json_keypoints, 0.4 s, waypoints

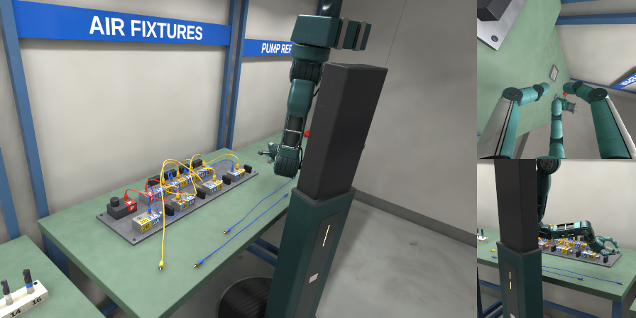R 375 -206 136, 79 -47 -39, 7 -56 83, 27, tips 0 -21 153, 18 11 153, -19 11 152. Base. Camera -656 835 730, 72 -56 -41, -57 -81 12
{"arm": {"points": [280.0, -149.5, 182.2, 373.6, -192.8, 116.6, 377.1, -218.7, 155.0], "thumb": [0.0, -21.4, 152.6], "index": [18.5, 10.7, 152.9], "middle": [-19.0, 11.0, 152.2]}, "base": [0.0, 0.0, 0.000]}

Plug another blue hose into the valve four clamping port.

{"arm": {"points": [252.5, -165.0, 158.8, 325.1, -234.0, 88.7, 307.2, -266.0, 117.0], "thumb": [0.0, -22.0, 152.3], "index": [18.2, 11.1, 152.9], "middle": [-18.8, 10.7, 152.1]}, "base": [-0.1, 0.0, 0.000]}
